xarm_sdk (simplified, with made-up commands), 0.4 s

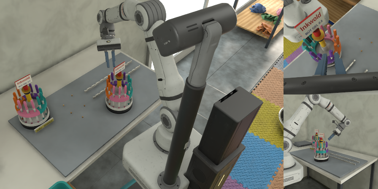R 481 23 206, -62 32 -71, 53 85 -8, 16. Base. Camera -361 610 1033, 51 -49 -70, -64 -76 6
arm.set_servo_cartesian([480.5, 22.6, 206.1, -173.9, -44.2, 143.8])
arm.set_gripper_position(124)
base.move(0.0, 0.0, 0.0)

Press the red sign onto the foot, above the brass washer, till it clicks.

arm.set_servo_cartesian([477.8, 23.4, 203.5, -174.0, -44.2, 143.8])
base.move(0.1, 0.0, 0.0)
